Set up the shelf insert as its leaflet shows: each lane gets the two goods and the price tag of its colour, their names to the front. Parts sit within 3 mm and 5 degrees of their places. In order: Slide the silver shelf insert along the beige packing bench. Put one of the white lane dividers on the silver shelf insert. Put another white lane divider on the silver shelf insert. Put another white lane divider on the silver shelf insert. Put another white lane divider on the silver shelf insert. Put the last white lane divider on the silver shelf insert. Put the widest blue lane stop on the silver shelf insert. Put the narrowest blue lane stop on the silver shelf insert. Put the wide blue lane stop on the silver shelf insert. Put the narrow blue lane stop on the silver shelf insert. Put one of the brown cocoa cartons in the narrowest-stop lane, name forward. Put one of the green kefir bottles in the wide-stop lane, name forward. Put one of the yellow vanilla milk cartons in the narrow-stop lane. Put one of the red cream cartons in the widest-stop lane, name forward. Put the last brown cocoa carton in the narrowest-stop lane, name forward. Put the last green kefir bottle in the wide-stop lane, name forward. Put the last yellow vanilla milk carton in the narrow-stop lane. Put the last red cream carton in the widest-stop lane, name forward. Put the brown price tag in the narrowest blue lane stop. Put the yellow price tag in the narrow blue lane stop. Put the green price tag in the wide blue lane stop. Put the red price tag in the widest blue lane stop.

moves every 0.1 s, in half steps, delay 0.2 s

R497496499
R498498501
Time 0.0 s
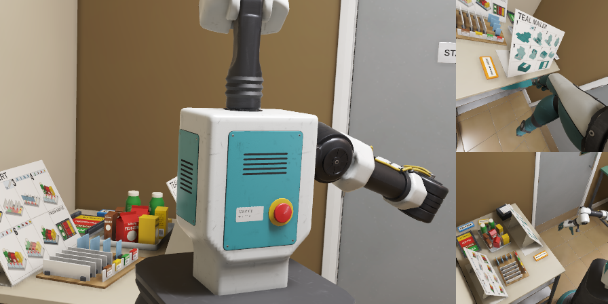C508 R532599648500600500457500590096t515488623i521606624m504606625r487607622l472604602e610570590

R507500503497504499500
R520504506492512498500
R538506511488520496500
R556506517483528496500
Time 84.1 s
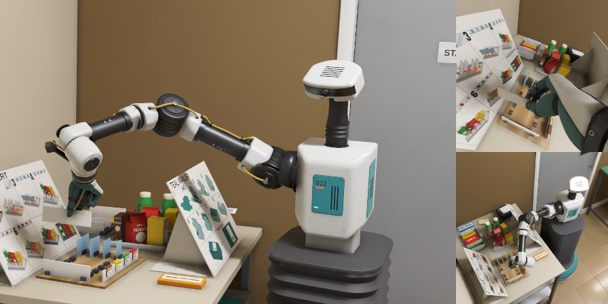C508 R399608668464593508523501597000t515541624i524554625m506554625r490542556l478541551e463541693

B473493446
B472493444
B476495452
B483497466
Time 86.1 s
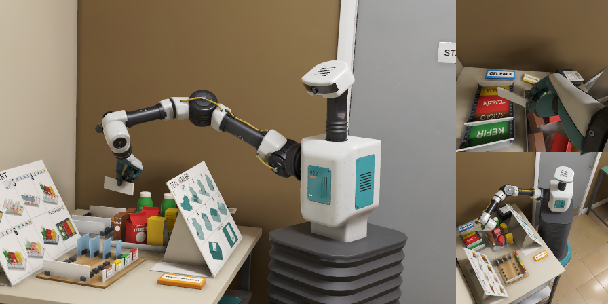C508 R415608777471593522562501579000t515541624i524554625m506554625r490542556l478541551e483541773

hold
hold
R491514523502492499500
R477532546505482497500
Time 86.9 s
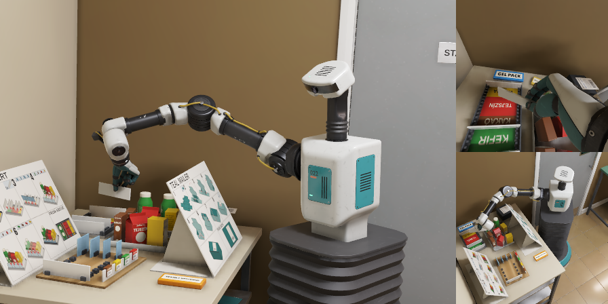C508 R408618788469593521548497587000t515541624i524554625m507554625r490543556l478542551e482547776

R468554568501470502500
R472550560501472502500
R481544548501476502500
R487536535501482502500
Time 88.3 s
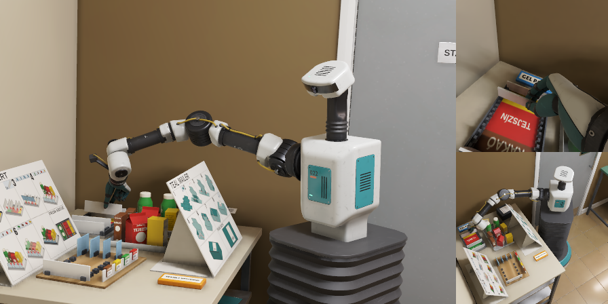C508 R397636807464592512520495598000t515541624i524554625m507554625r490543556l478542551e482559784

R504496500499498498500
R503500498500498496500
R504506500500498496500
R504512500
R507516500
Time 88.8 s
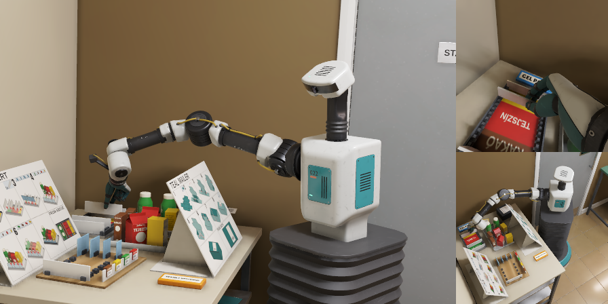C508 R397636807465593511519495598000t515541624i524554625m507554625r490543556l478542551e481559784

R506516498
R504516500
R507516500
R509510499
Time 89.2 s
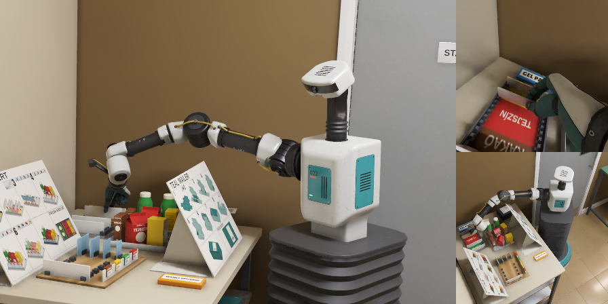C508 R397640806466593511518495598000t515541624i524554625m507554625r490543556l478542551e480560782

hold
hold
Rt501516494i498492497m499492496
Rt500505498i499497499m500497499
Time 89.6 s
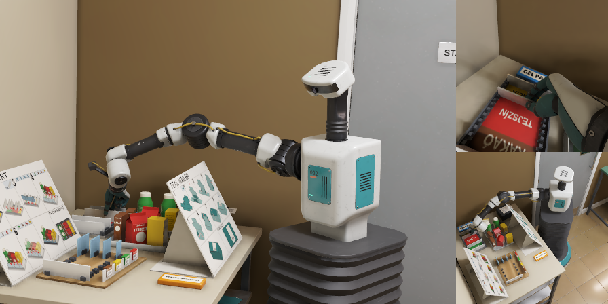C508 R397642807466593511518495598000t515541624i524554625m507554625r490543556l478542551e479561781

Rt500499500i500501500m500501500
Rt500497500i500503500m500503500
Rt500496500i500505500m500505500
Rt500493500i500507500m500507500r500499502l501498502
Ri500504500m499504500r500498506l500499503
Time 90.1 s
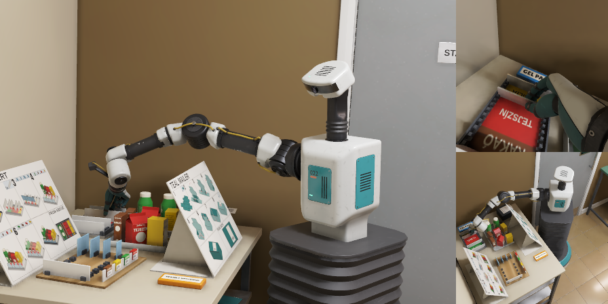C508 R397643807466593511518495598002t515538625i523556625m507556625r490543556l478542551e479561781

Rt500497500r500498506l500499504
R504490500r500499502l500499503
R504472500r500500502l501498504
R508452497500502500500r500500502l501499504
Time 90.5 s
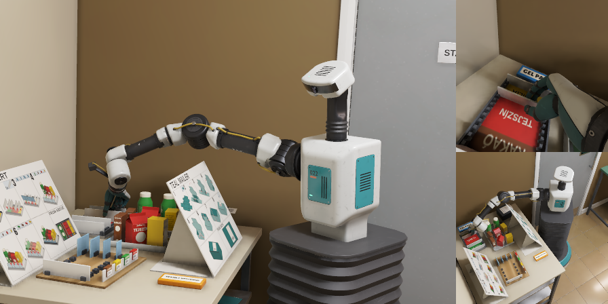C508 R397643807466593511518495598014t515532625i523562625m506562625r490541561l478541554e479561781

R515442483499512503500l501499503
R523440466502522506500r500500502
R532442449502528506500r500500502l500500501
R537448436502532506500r500500502
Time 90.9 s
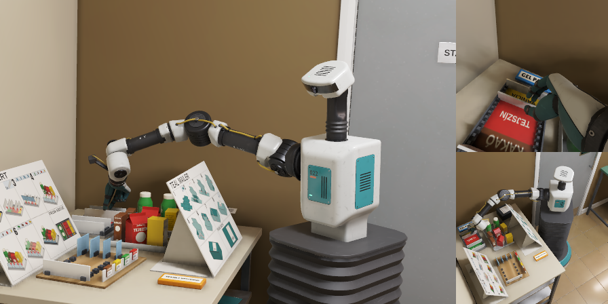C508 R398635805466593512522495597014t515532625i523562625m506562625r490540564l479539559e481558783

R543450430502534506500
R545452429502532506500
R547454429500532507500
R547458432500530507500
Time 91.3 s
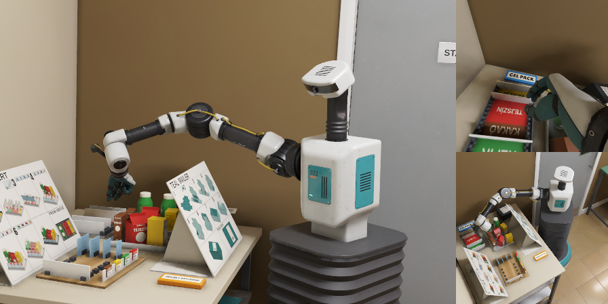C508 R405624793465591521543496590014t515532625i523562625m506562625r490540566l478539560e481551779

R542462443500526507500
R535468451502522506500
R522480472
R510490489500504500500
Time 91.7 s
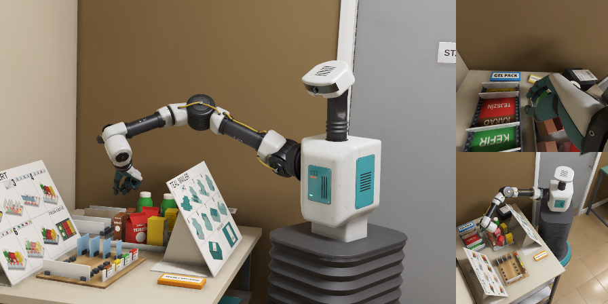C508 R414616780465589529561498579014t515532625i523562625m506562625r490540566l478539560e482544773

R503496501
hold
hold
hold
